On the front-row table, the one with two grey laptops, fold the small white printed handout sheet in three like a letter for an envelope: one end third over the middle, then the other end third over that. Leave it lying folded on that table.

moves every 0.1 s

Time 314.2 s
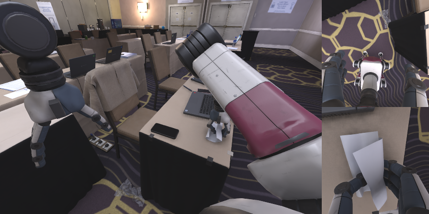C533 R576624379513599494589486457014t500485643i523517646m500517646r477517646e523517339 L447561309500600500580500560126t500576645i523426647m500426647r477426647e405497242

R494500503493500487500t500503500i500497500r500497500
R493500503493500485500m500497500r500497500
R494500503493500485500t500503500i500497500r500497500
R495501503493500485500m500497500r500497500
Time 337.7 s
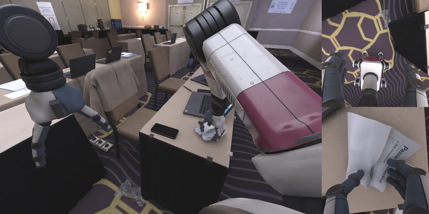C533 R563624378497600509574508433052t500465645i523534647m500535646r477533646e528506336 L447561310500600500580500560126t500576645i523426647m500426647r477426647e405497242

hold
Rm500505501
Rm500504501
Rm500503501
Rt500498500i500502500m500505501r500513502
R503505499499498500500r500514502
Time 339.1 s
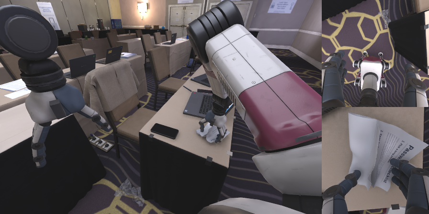C533 R565624377497600506579506440069t500458645i523540646m500544647r477545646e530506337 L447562310500600500580500560126t500576645i523426647m500426647r477426647e405497242

Rm500502500r500510501
R503505500501499500500m500501500r500508501
Rr500507501
Rm500499500r500506501
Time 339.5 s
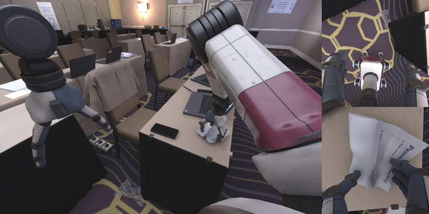C533 R565624377497600506580505440070t500457645i523541646m500545646r477546646e530506337 L447562310500600500580500560126t500576645i523426647m500426647r477426647e406497243

Rm500498500
Rm500497500r500505501
R502505500500499499500r500504502
R501506501498499496500
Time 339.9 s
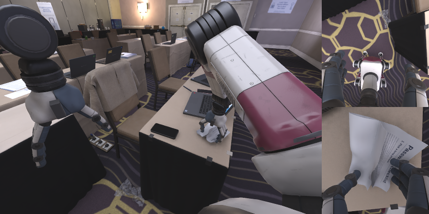C533 R565624377498600505580504440068t500457645i523541646m500543646r477544646e529507337 L447561310500600500580500560126t500576645i523426647m500426647r477426647e405497243

R501506501498499496500r500504502
R501506501r500504501
Rr500503501
hold
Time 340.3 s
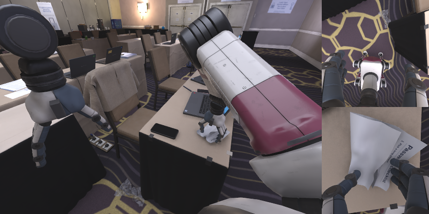C533 R565624377502600502580500440067t500457645i523541646m500542647r477544647e525509337 L447561310500600500580500560126t500576645i523426647m500426647r477426647e405497243

Rt500499500r500503500
Rr500502500
hold
Rr500501501
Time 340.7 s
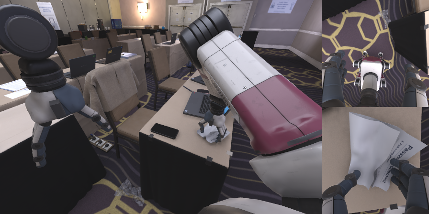C533 R565624377502600502580500440067t500457645i523541646m500542647r477543647e525509337 L447561310500600500580500560126t500576645i523426647m500426647r477426647e405497243

hold
Rt500497500i500503500m500502500r500503501
R502505500t500496500
R503505500t500493500i500505500m500504500r500506501
R503505499
R504505499t500492500i500505500m500505500r500510501
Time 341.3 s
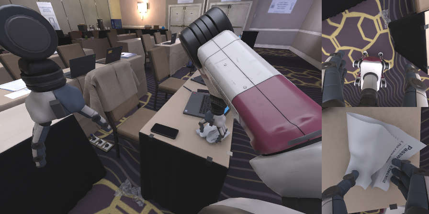C533 R565624377502600502580500440075t500452645i523545646m500545647r477542647e526509337 L447561310500600500580500560126t500576645i523426647m500426647r477426647e405497242

R504505499r500512500
R504505499t500495500r500513500
Rm500501500r500514500
Rr500514500
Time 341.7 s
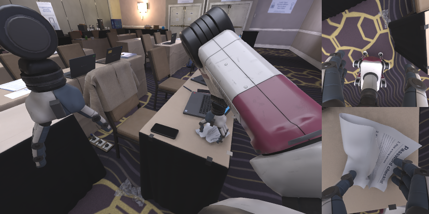C533 R566625376502600502580500440083t500447645i523548646m500548647r477545646e526509337 L447561310500600500580500560126t500576645i523426647m500426647r477426647e405497242

Rt500499500
Rt500501500r500512500
hold
Rt500502500
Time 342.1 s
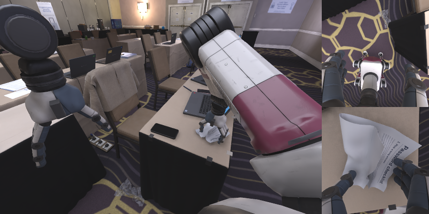C533 R566625376502600502580500441084t500447645i523548646m500548647r477550646e526509337 L447561310500600500580500560126t500576645i523426647m500426647r477426647e405497242

hold
Rt500503500r500506501
hold
Rt500503500r500505501
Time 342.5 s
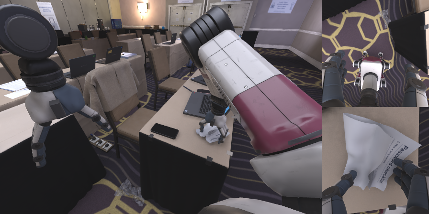C533 R566625376502600502580500441082t500449645i523548646m500548647r477551647e526509337 L447561310500600500580500560126t500576645i523426647m500426647r477426647e405497242

Rr500504500
Rt500503500i500498500m500498500r500501500
Rt500506500i500496500m500496500r500498500
Rt500509500i500495500m500495500r500495500
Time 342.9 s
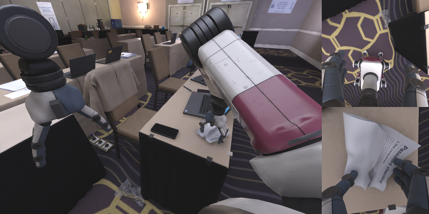C533 R566625376502600502580500441078t500452645i523547646m500547647r477551646e526509337 L447561310500600500580500560126t500576645i523426647m500426647r477426647e405497242

R501504500t500507500
Rt500504500i500497500
Rt500501500m500497500
Rt500502500i500497500m500495500r500495501
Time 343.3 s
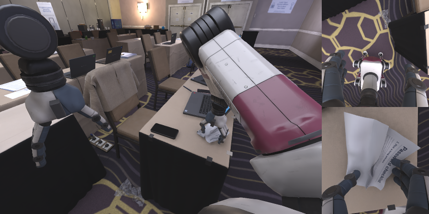C533 R567625376502600502581500441071t500457645i523543646m500545646r477549646e526509337 L447561310500600500580500560126t500576645i523426647m500426647r477426647e405497242

R501500500503500503500t500501500i500498500m500496500
R502494499505501508500t500499500i500499500m500498500
R503489499506503511500t500491500i500509500m500507500r500502500
R503486499506505510500t500493500i500503500m500503500r500498500
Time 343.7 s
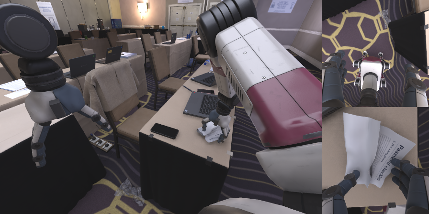C533 R567621376491599509578512439074t500454645i523545647m500545646r477547647e534503336 L447561310500600500580500560126t500576645i523426647m500426647r477426647e405497242

R504485499504507507500t500491500i500509500m500508500r500505500
R505486501502509504500t500493500i500507500m500507500r500506500
R506489503500512501500r500506500
R506492507498515499500t500499500i500499500m500499500r500499500
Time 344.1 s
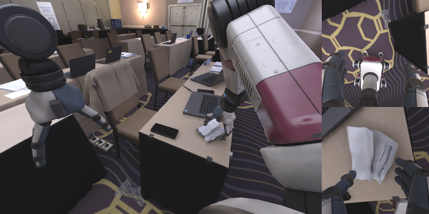C533 R569616377488599513567517428088t500447645i523552647m500552647r477552647e539498334 L447561310500600500580500560126t500576645i523426647m500426647r477426647e405497242

R508494509496517497500t500496500i500504500m500504500r500503500
R508496509495517496500r500503500
R506498507496512497500i500504500m500504500
R503499503498505499500
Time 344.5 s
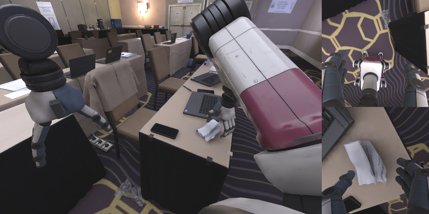C533 R572614379494599509553510416093t500444645i523555647m500555647r477554647e531503335 L447561310500600500580500560126t500576645i523426647m500426647r477426647e405497242

hold
R500500500500500500500
hold
R499502500500499500500t500501500i500499500m500499500r500499500
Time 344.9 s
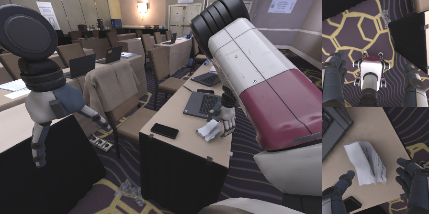C533 R572614380495600508552510415094t500443645i523555647m500555647r477555647e531503335 L447561310500600500580500560126t500576645i523426647m500426647r477426647e405497242

R497506500499495500500
R496510499499491499500
R495511498499490498500
R496512498498490498500t500503500i500497500m500497500r500497500
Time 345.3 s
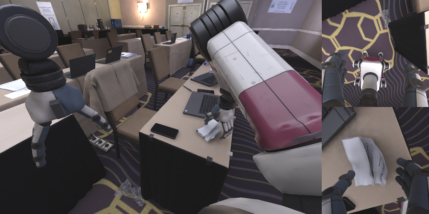C533 R571617379495600507560508421093t500444645i523554647m500554647r477554647e531505336 L447561310500600500580500560126t500576645i523426647m500426647r477426647e405497242

R496512499497492498500i500498500m500498500r500498500
R496511501497495498500t500503500i500496500m500496500r500496500
R496510502497498497500t500503500i500496500m500496500r500496500
R497509503497499497500t500503500i500495500m500495500r500495500
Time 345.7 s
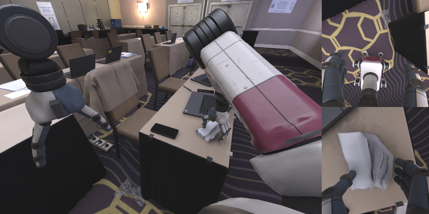C533 R569623379499600501567502426085t500447645i523550647m500550647r477550647e528510338 L447561310500600500580500560126t500576645i523426647m500426647r477426647e405497242

R498508503497500497500t500503500i500495500m500495500r500495500
R498506502498500498500t500503500i500495500m500495500r500495500
R498504502499500499500t500503500i500496500m500496500r500496500
R498502502t500503500i500495500m500495500r500495500
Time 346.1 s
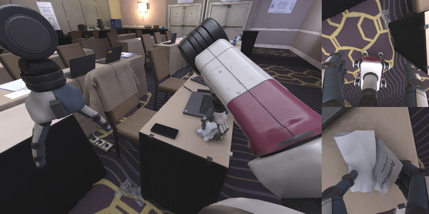C533 R568625380501600499567498426076t500451645i523545647m500545646r477545647e525514339 L447561310500600500580500560126t500576645i523426647m500426647r477426647e405497242

R498501503499500499500t500503500i500496500m500496500
R497501503t500503500i500495500m500495500r500495500
R497501503499500499500t500503500i500496500m500496500r500496500
R498501503498500499500t500504500i500495500m500495500r500495500
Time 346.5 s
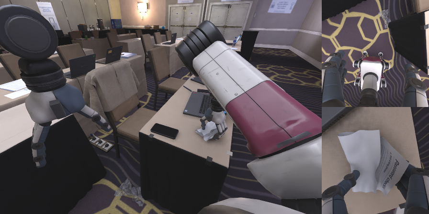C533 R567624382502600498567497426066t500456645i523540647m500540647r477540647e524515339 L447561310500600500580500560126t500576645i523426647m500426647r477426647e405497242

R498500502498500498500t500505500i500496500m500496500r500496500
R498500502497500498500t500505500i500495500m500495500r500495500
R497500503496500496500t500505500i500496500m500496500
R497499503494500495500t500505500i500495500m500495500r500495500
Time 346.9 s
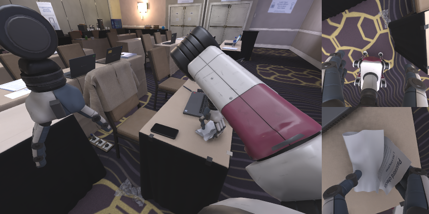C533 R566624383506600494567491426057t500461644i523535647m500535647r477535647e521517339 L447561310500600500580500560126t500576645i523426647m500426647r477426647e405497242

R497499503492500493500t500505500i500496500
R497499504490500491500t500505501i500495500m500495500r500495500
R496499504488500489500t500505501
R497500504487500489500
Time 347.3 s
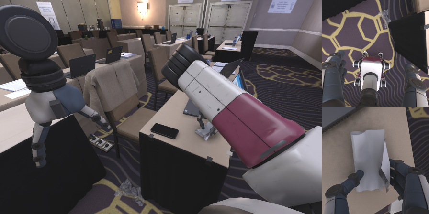C533 R565622384518596480565473429048t500465645i523530647m500531647r477530647e516526339 L447562310500600500580500560126t500576645i523426647m500426647r477426647e405497242

R498501502491500492500t500502500
Rt500505499i500497499m500497499r500497499
Rt500508498i500495499m500495499r500495499
Rt500508498i500495499m500495499r500495499
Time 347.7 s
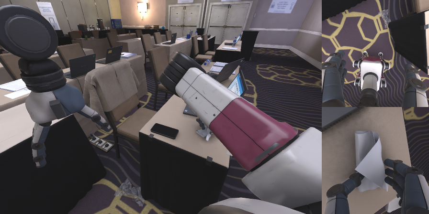C533 R564622384523594475563466430040t500470644i523527646m500528646r477527646e514531339 L447562310500600500580500560126t500576645i523426647m500426647r477426647e405497242

Ri500496500
Rt500504500i500497500m500497500r500497500
Rt500501501
hold
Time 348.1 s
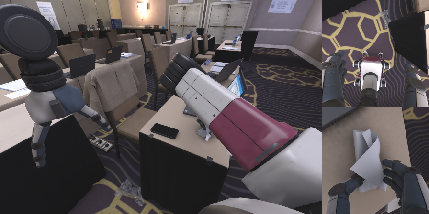C533 R565622384523594475563466430033t500474643i523524646m500525646r477524646e514531339 L447561310500600500580500560126t500576645i523426647m500426647r477426647e405497242

Rt500499501
hold
R501501500501500501500t500499501
R502501498503500503500t500497501i500503501m500502501r500503501
R503501497504500504500t500493501i500507501m500506501r500507501
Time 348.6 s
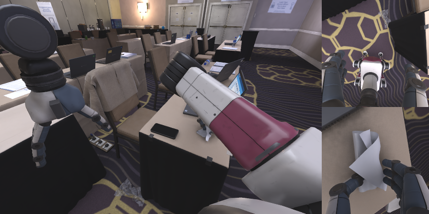C533 R565622384521595476564468430034t500474644i523524646m500525646r477524646e515530339 L447561310500600500580500560126t500576645i523426647m500426647r477426647e405497242

R503501496505500504500t500490501i500511501m500509501r500510501
R503501497505500505500t500493500i500507500m500506500r500507500
R503500497505500505500t500488501i500508500m500507500r500508500
R503499497506500506500i500504500r500504500
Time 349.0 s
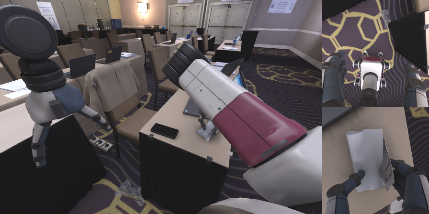C533 R566623383516597482565477428047t500468644i523533647m500532647r477532647e516524338 L447561310500600500580500560126t500576645i523426647m500426647r477426647e405497242

R503497496507499506500t500487500i500506500m500506500r500506500
R503496496508499507500t500489500i500505500m500505500r500505500
R503495497508499507500t500495500i500506500m500506500r500506500e516475498
R502495497507500507500t500497500i500506500m500506500r500506500e518476498
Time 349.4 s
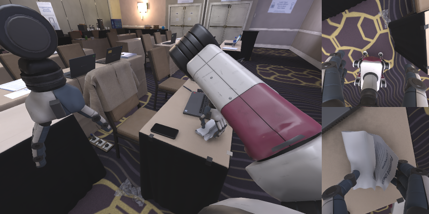C533 R567621381505600495568493427067t500455645i523539647m500539647r477539647e522515338 L447561310500600500580500560126t500576645i523426647m500426647r477426647e405497242

R501494498507500506500i500505500m500505500r500505500e519478498
R500494498507499506500t500497500i500506500m500506500r500506500e517480497
R501494498506499505500m500504500r500504500e516483497
R500495498504500504500t500495500i500505500m500505500r500505500
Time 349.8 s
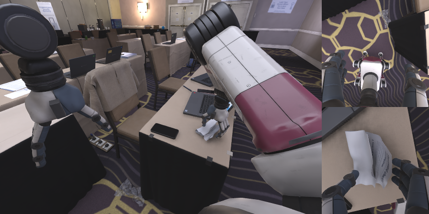C533 R567618381496600504568506427075t500453645i523546647m500546647r477546647e529506336 L447561310500600500580500560126t500576645i523426647m500426647r477426647e405497242

R499496499503499503500
R499498500t500495500i500505500m500505500r500505500
R499499501501499501500
R498499501500498501500t500495500i500505500m500505500r500505500
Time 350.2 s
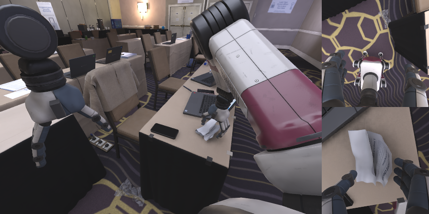C533 R567617381493600507569510428084t500449645i523550647m500550647r477550647e531503336 L447561310500600500580500560126t500576645i523426647m500426647r477426647e405497242

R498499501
R498500501499499499500t500494500i500505500m500505500r500505500
R498501501499499499500
R497501501499498499500t500494500i500505500m500505500r500505500
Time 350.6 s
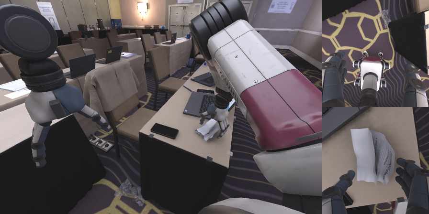C533 R566617381493600506571509430094t500444645i523555647m500555647r477555647e531504336 L447561310500600500580500560126t500576645i523426647m500426647r477426647e405497242

R498500501499498499500
R498502502498498497500t500495500i500505500m500505500r500505500
R498505502495498495500
R499508501493497493500
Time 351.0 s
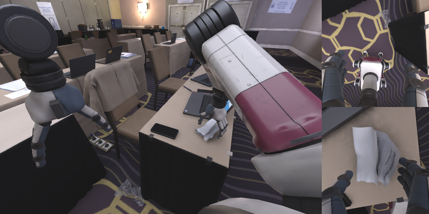C533 R565618382497600502573503432104t500439645i523560647m500560647r477560647e527507336 L447561310500600500580500560126t500576645i523426647m500426647r477426647e405497242

R503510499492496491500
R507509496493496492500
R511506494496496495500
R514503492498496497500
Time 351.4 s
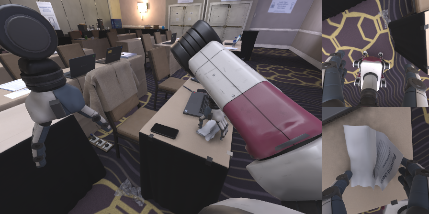C533 R568622380508599493576489436106t500438645i523561647m500561647r477561647e521515337 L447561310500600500580500560126t500576645i523426647m500426647r477426647e405497242

R515501491499497499500
R515500491500497500500
R515500491500497500500
R515500491500497500500
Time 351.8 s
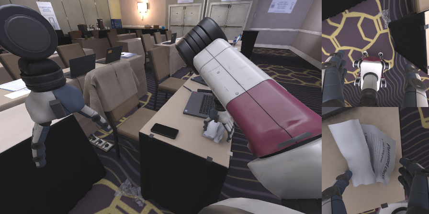C533 R574622376509599493579488440106t500437645i523561647m500561647r477561647e525513338 L447561310500600500580500560126t500576645i523426647m500426647r477426647e405497242

R515500491500497500500
R513500493500497499500
R507500495
hold
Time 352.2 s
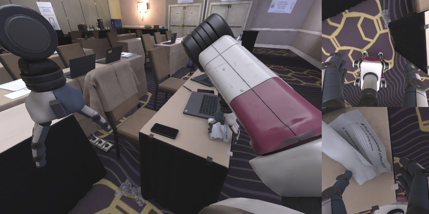C533 R579622373510599493581488443106t500437645i523561647m500561647r477561647e528511339 L447561310500600500580500560126t500576645i523426647m500426647r477426647e405497242

hold
R498500505500498500500t500498500i500502500m500502500r500502500
R496500509499496500500t500496500i500504500m500504500r500504500
R497499511499498499500
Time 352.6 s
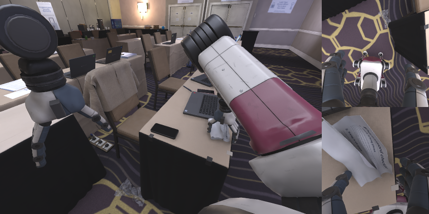C533 R578622375510599493583488446109t500436645i523563647m500562647r477562647e527512339 L447561310500600500580500560126t500576645i523426647m500426647r477426647e405497242

R500499511t500496499i500504499m500504499r500504499
R502499511500503499500t500497500m500503500r500503500
R503499511500504499500t500496500i500504500m500504500r500504500
R505499510500504500500t500496500i500504500m500504500r500504500
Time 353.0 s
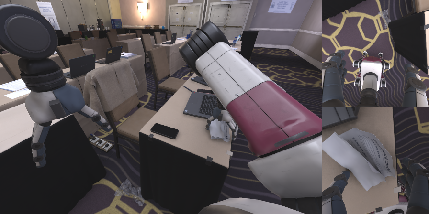C533 R579621380512599492581486443118t500432645i523567647m500567647r477567647e527516340 L447561310500600500580500560126t500576645i523426647m500426647r477426647e405497242

R507500507500503500500
R510501503
R512501498
R512500494501500501500
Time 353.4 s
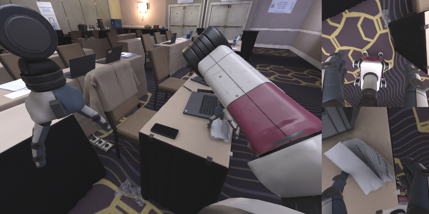C533 R583622381512599492580486441123t500429645i523570647m500570647r477570647e530517341 L447561310500600500580500560126t500576645i523426647m500426647r477426647e405497242

R512500492501499501500
R512500491501499501500
R511501492500499501500
R507501496500499501500
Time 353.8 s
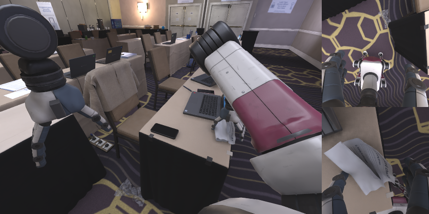C533 R588622378510599493581488442123t500429645i523570647m500570647r477570647e534515341 L447561310500600500580500560126t500576645i523426647m500426647r477426647e405497242

R503500498
hold
hold
hold
Rt500499500
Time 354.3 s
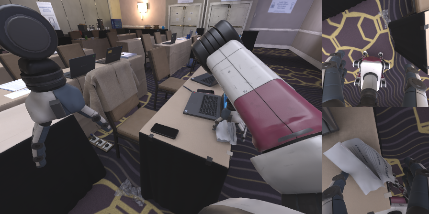C533 R588622377509599493581488442123t500429645i523570647m500570647r477570647e535514342 L447561310500600500580500560126t500576645i523426647m500426647r477426647e405497242

R497496499502499502500i500501500m500501500r500501500
R495492498504498505500t500501500i500499500m500499500r500499500
R495488495506497508500t500501500i500499500m500499500r500499500
R498488493507497510500t500503500i500497500m500497500r500497500
